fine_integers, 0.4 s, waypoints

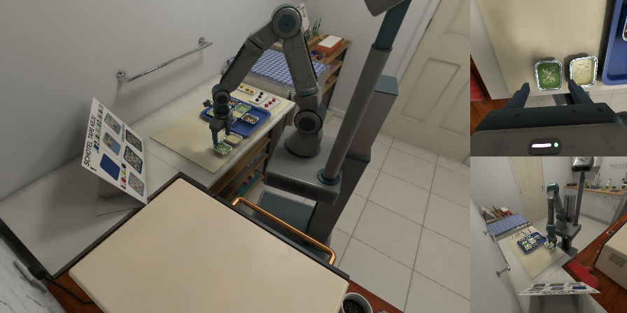R 415 106 95, -1 -1 -100, -24 -97 1, 79. Base. Camera 26 967 872, 25 -68 -69, -93 -38 3
41477,10606,9476,31097,-3761,-118,7877,0,0,0

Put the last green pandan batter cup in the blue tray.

41470,10442,4114,31181,-3909,-9,7877,-9,-2,-2
